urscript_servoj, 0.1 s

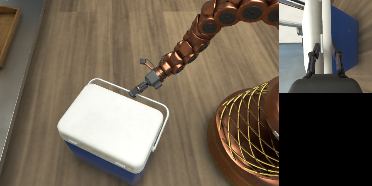R joints 52 24 -17 24 -51 -22 -93, 671 -170 305, 81 39 -45, -25 -46 -85, 36. Torso joints 160. Camera 732 374 1112, -9 -56 -82, -100 8 5
servoj([0.9042, 0.4153, -0.2964, 0.4238, -0.8835, -0.3808, -1.6270])
rq_move(159)
set_torso([0.160])

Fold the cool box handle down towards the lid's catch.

servoj([0.9994, 0.4769, -0.2904, 0.3801, -0.9781, -0.3818, -1.6285])
